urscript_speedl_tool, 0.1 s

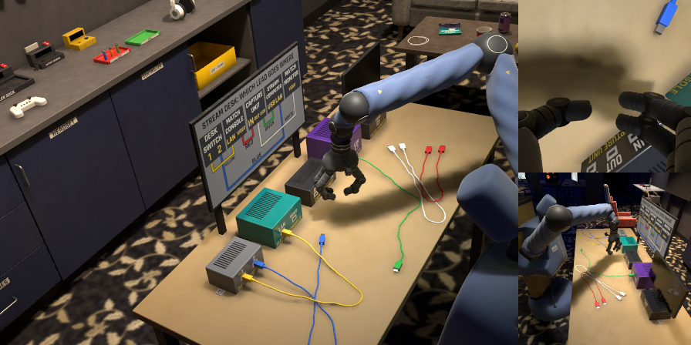R 106 1152 1490, -8 100 0, -98 -8 -16, 29, tips 0 -27 159, 15 25 160, -15 25 160. Base. Camera 2022, -7 57 82, 99 13 0

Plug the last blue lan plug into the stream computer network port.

speedl(in_tool([0.235, 0.122, 0.012, -0.01, -0.11, 0.88]), a=5)
rq_move(206)
set_thumb([0.000, 0.000, 0.000])
set_index([0.000, 0.000, 0.000])
set_middle([0.000, 0.000, 0.000])
set_base([0.000, 0.000, 0.00])
